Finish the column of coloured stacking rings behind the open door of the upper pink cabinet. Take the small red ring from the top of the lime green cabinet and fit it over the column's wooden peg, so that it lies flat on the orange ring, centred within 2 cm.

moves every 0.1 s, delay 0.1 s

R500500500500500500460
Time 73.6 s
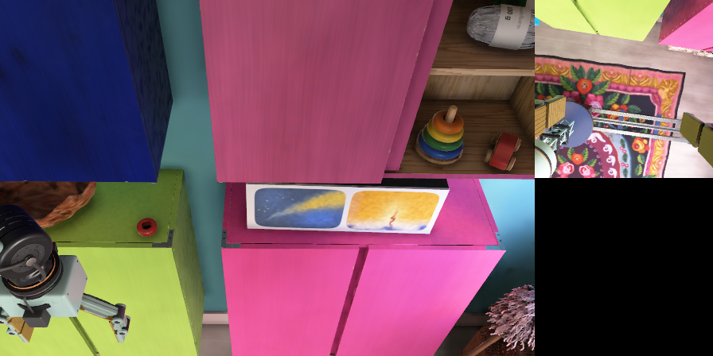C548 R404735350500600500600500501176e334595273

R501501502501500499460
R501503506502501497460
R502505510504501494460
R502507515506502492460
R502509519508502491460
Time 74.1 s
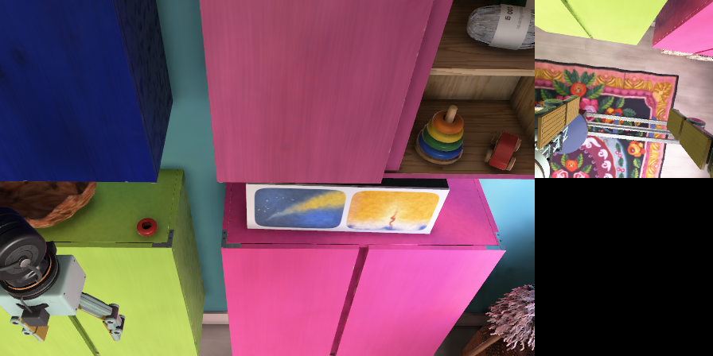C548 R405737354507600505600493499135e332594273

R503512524510502489465
R504514526512502488500
R504514528515502488500
R504514529516502489500
R504514529517502490500
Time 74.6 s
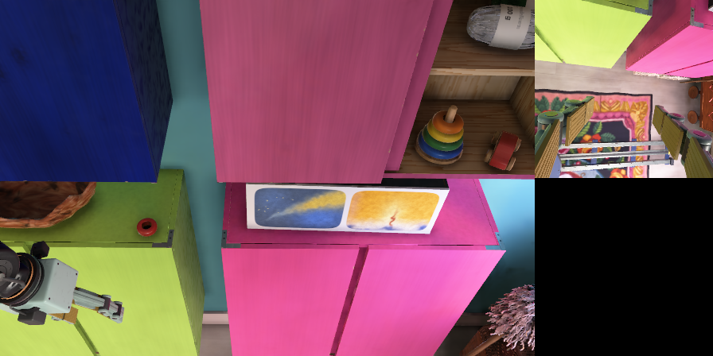C548 R407745369527593525596475491100e327593274

R503514530518502492500
R502513530519502494500
R503512529519501495500
R503512529520501495500
R502512530520500496500
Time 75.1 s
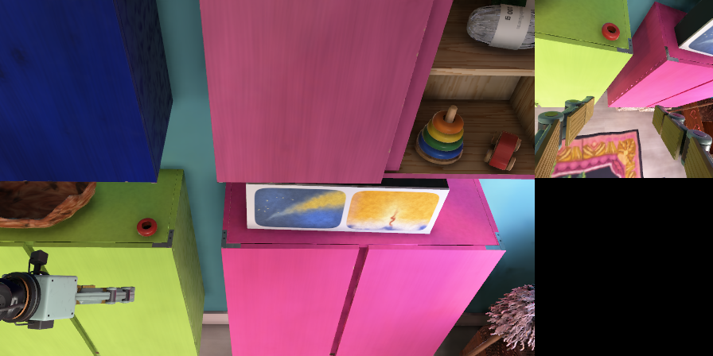C548 R409752385538577552593470477100e331597280

R501512530520499497500
R503511529519498499500
R505510529519496500500
R505510529519494501500
R506509527519492502500
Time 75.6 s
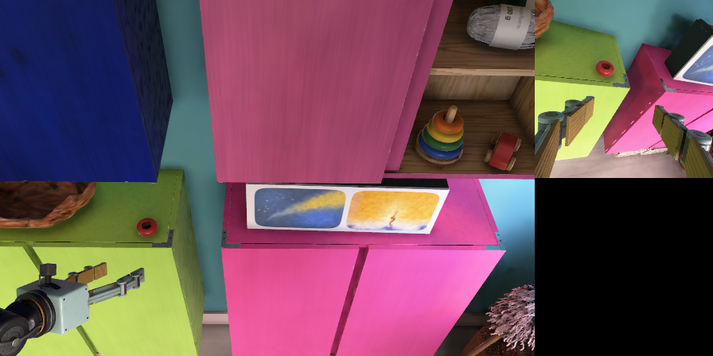C548 R411757401536555575593477472100e344608292

R506508525518491503500
R506508524517489504500
R506506522516488504500
R507505519515488505500
R505505516514488505500
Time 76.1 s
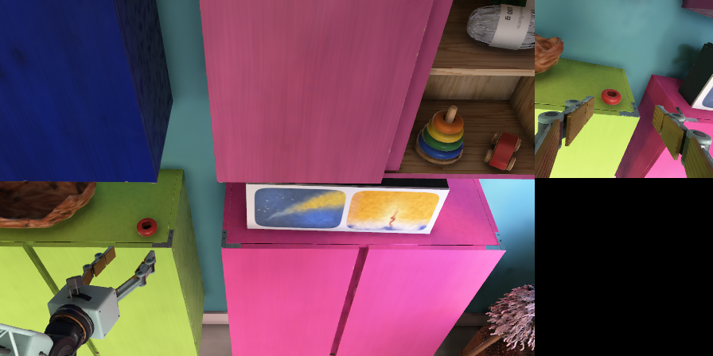C548 R414761414518534592598490484100e364625300

R505505514513489505500
R504504511511490504500
R503502508509492503500
R502501506506494503500
R502501504504495502500
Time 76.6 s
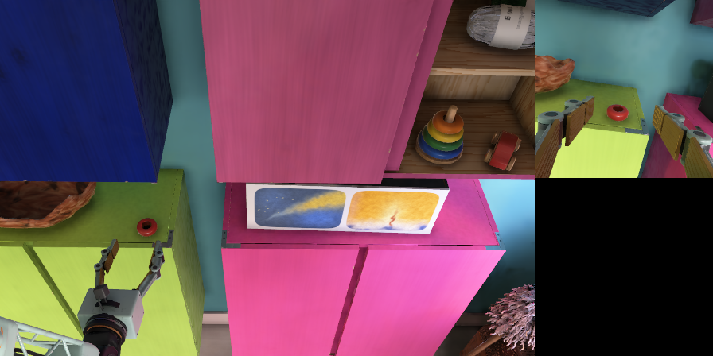C548 R416762420502520598600499498100e377638303

R501501501503497501500
R501501500
hold
hold
R500500501
R499501507
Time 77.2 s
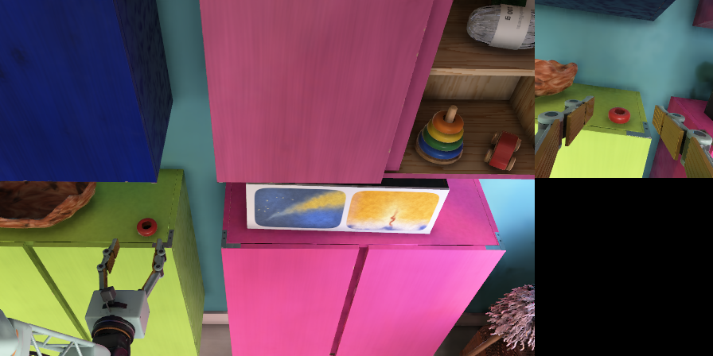C548 R417762420499518598600500501100e380641303

R499503515
R499507523
R499510528
R498514534
R498517537
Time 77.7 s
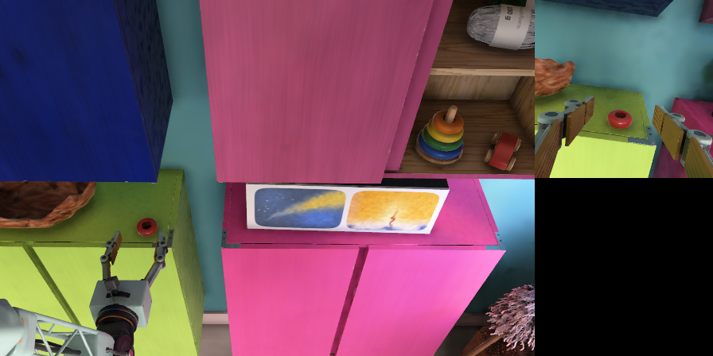C548 R416766431498518598600500502100e378647311

R499518533
R499517526501501499500
R499514518
R500512515
R499509510
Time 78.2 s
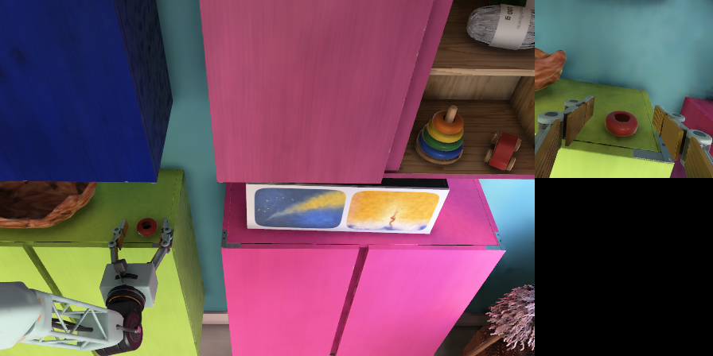C548 R415775446498517599600500502100e378658321

R500507507
R501505504
hold
hold
hold
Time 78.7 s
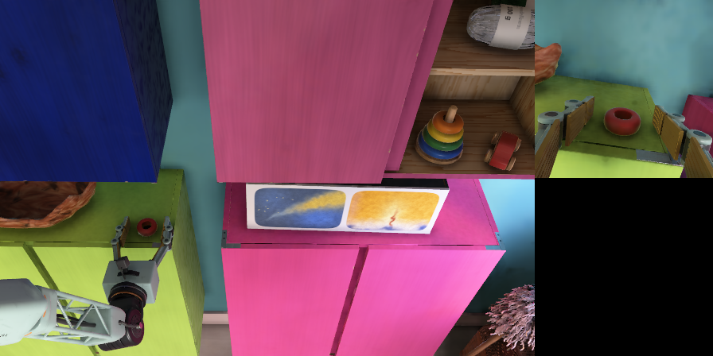C548 R416777449499517599600500501100e378660323

R499500500500500500460
R499500500500500500460
R500500500500500500460
R500500500500500500460
R500500500500500500460
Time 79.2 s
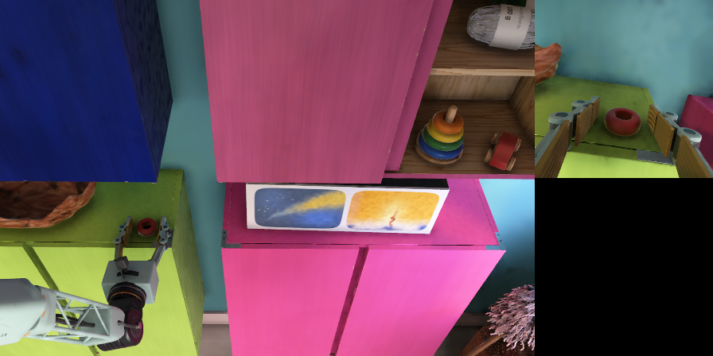C548 R415777449499517599600499501069e378660323

R500500500500500500466
hold
hold
hold
hold
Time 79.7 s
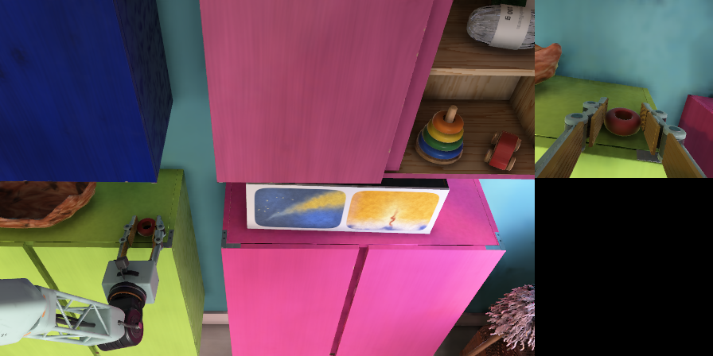C548 R415777449499517599600500501055e378660323

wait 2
R500493499
R500485497
R500477494499500500500
R501471492
R503465486
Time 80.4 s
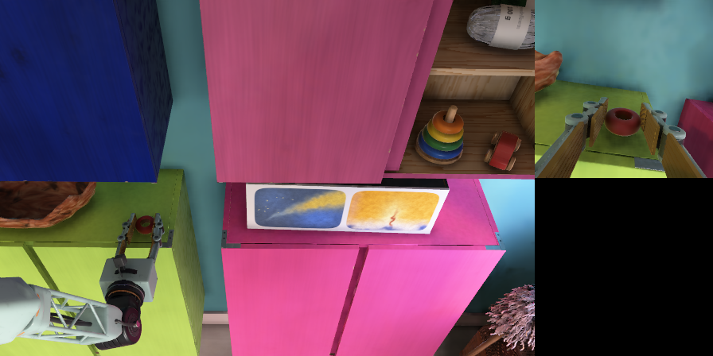C548 R415770447499517599600500501055e375652319

R505461479
R506459474
R506460471500498500500
R507460468
R508461467500498501500
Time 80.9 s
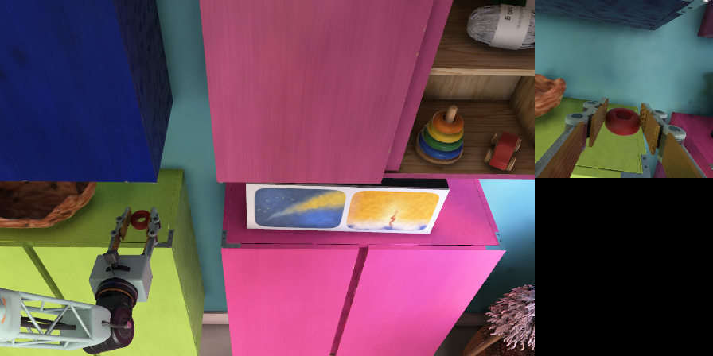C548 R418749434500517598600499500055e372634303

R508461468
R508460469500498500500
R509458471
R508457473
R508456477
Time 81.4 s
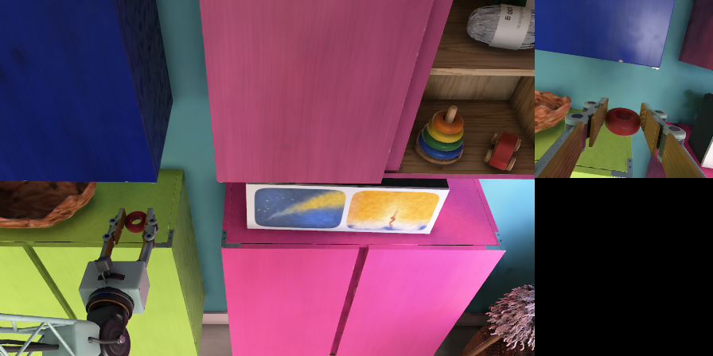C548 R423726417499517598600500501055e367617285

R508453481
R508451486
R508450490
R508449496
R507449500
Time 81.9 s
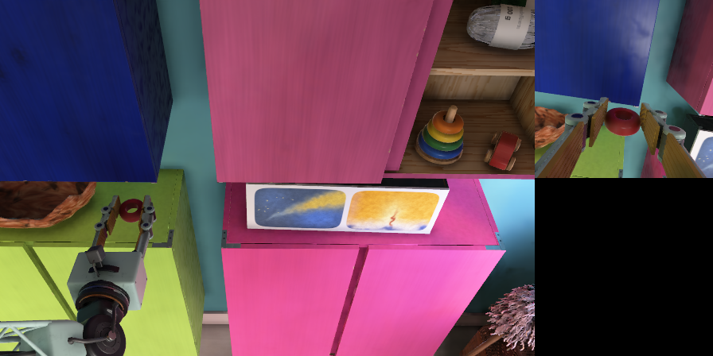C548 R427700409498518598600500502055e358605272

R505449503
R505451506501501500500
R504457510
R503464511501502500500
R503471511
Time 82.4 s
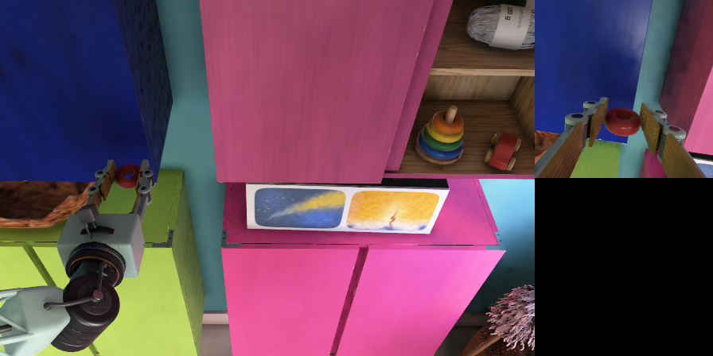C548 R430675412497519598600500503055e350599267

R502476509
R501483507
R500489505501501500500
R500494503
hold
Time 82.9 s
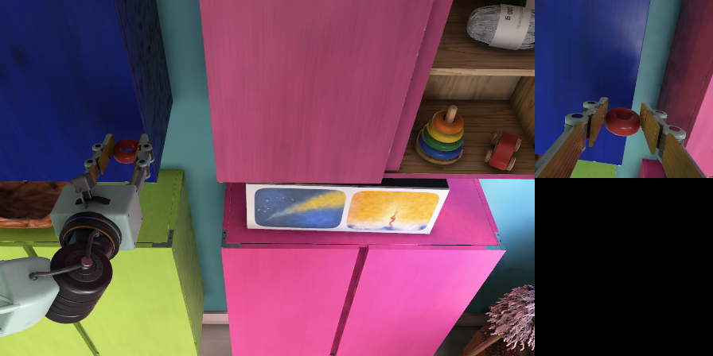C548 R431664416499518598600500501055e347598267

hold
R500500500
hold
B500497500
B500492500
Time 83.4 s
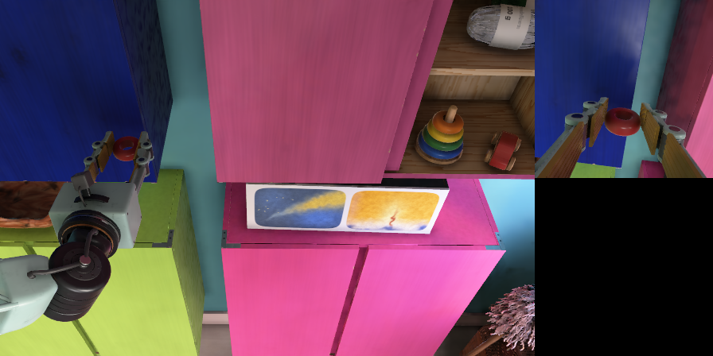C548 R431664416500518598600500500055e348598267

B500486500
B500480500
B500474500
B500468500
B500463500
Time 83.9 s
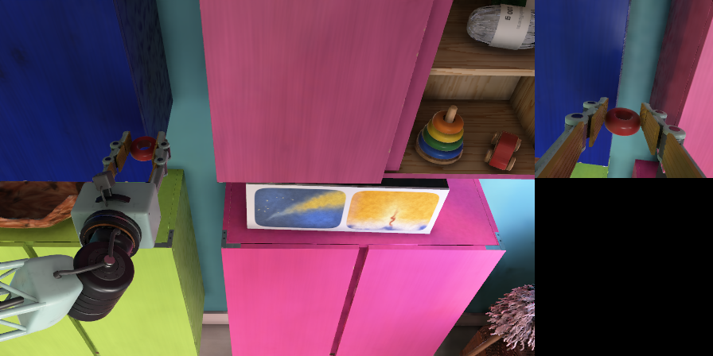C548 R443664416500518598600500500055e359598267

B499459500
B499454500
B500450500
B500446500
B500443500
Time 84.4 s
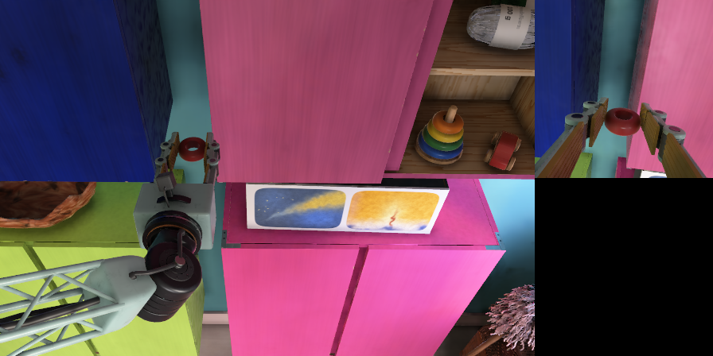C548 R469664416499518598600500500055e386598267

B500440500
B499437500
B499435500
B500433500
B500432500
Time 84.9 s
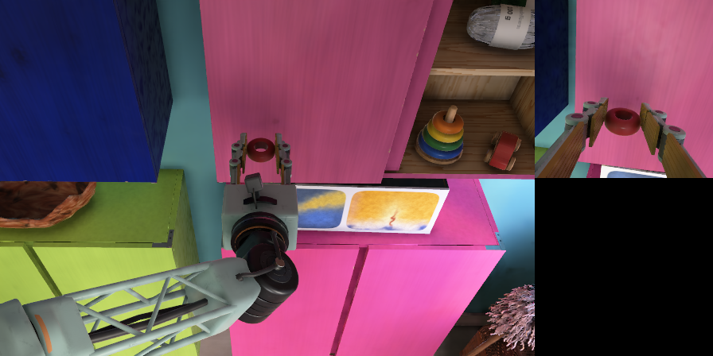C548 R504664416499518598600500501055e421598267

B500431500
B499431500
B499432500
B500433500
B500434500
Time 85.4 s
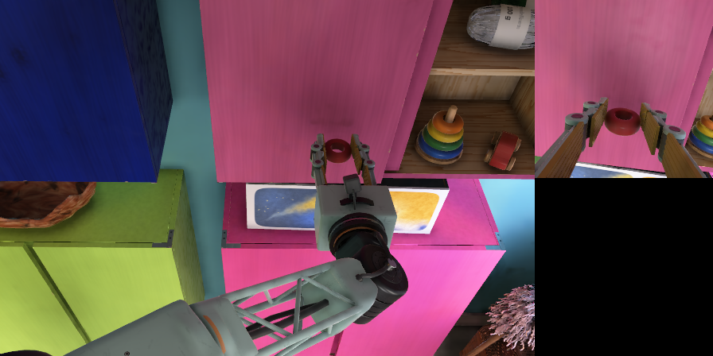C548 R542664416499518598600500501055e458598267

B500435500
B499438499
B499441500
B500445500
B500448500
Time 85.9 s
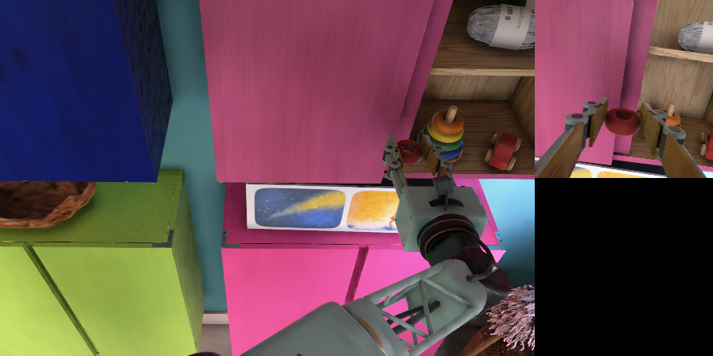C548 R575664416499518598600500501055e492598267

B500452500
B500456500
B500462500
B500467500
B500472500
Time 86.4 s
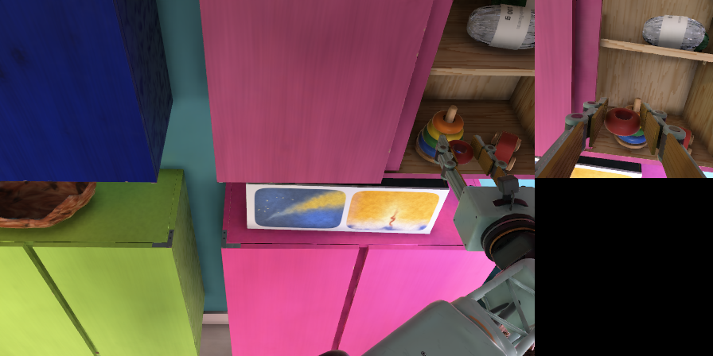C548 R598664416499518598600500501055e515598267

B500477500
B500483500
B500489500
B500495500
hold
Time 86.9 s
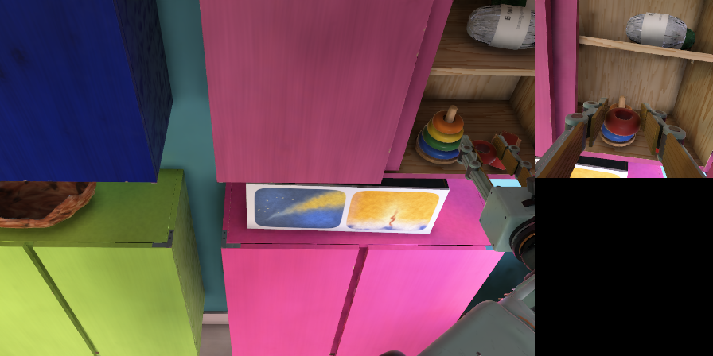C548 R607664416499518598600500501055e523598267

hold
hold
hold
R500500506
R500500514
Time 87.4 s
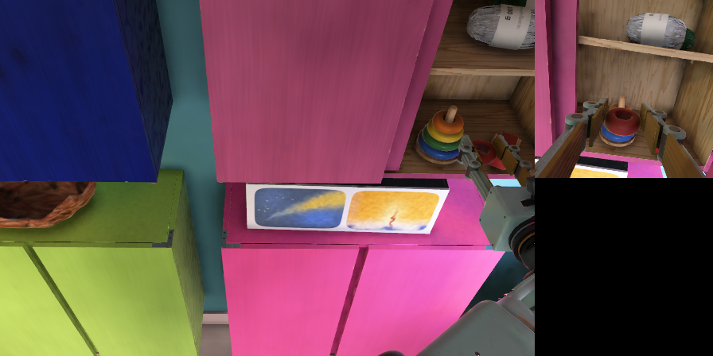C548 R606664417499518598600500501055e523598268

R500501522
R500500527
R499499533
R499501540
R500502544
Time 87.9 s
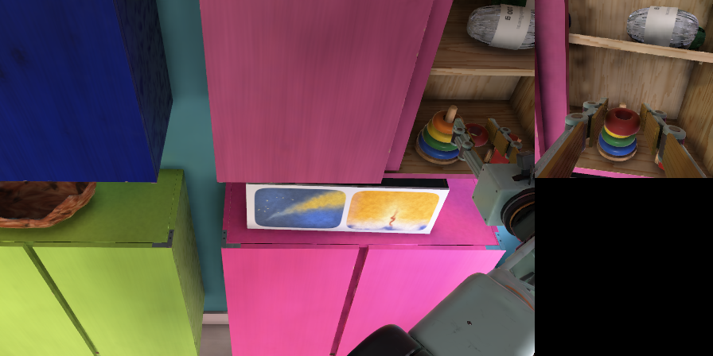C548 R606664434498519598600500502055e526604278

R500502544
R499501540
R499501535
R499500528
R500501523
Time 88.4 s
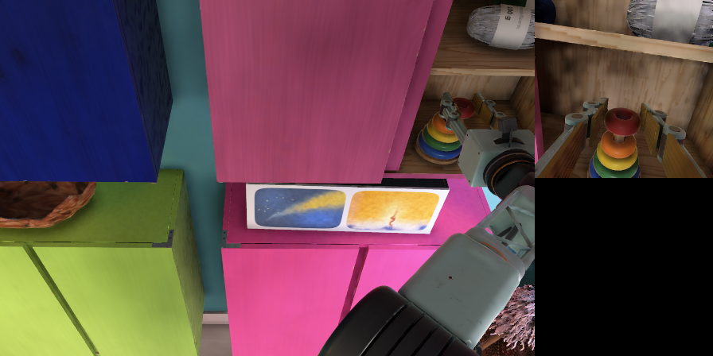C548 R606666454499519598600500501055e529612291

R500501516
R500500510
R500500505
hold
hold
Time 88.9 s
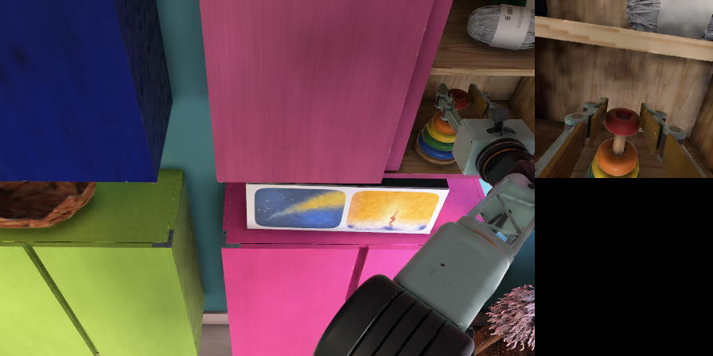C548 R606666460500518598600500500055e530614294

hold
hold
R499502500
R499504500
R500506501
R500506501
